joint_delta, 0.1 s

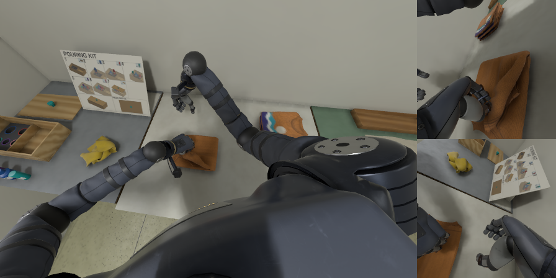R joints 36 10 -20 102 -150 109 172, 530 -117 169, -19 -15 -97, 76 61 -24, 46, tips 15 16 124, 21 78 126, 4 78 125, -13 78 122, -28 80 109. L joints 43 26 -80 108 34 -50 1, 415 -56 28, 22 -2 -98, -22 97 -7, 0, tips 16 -45 121, 21 -58 125, 4 -57 125, -13 -54 122, -27 -56 109. Torso joints 744. Base. Head -25 60. Camera 110 -28 639, 45 -21 -87, -42 -91 0

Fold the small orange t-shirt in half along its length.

R500500500500500500500499t500500500i500499500m500500500r500500500l500500500 L504502502506504494501500t501488495i500511496m500504498r500501499l500502500 B500500500
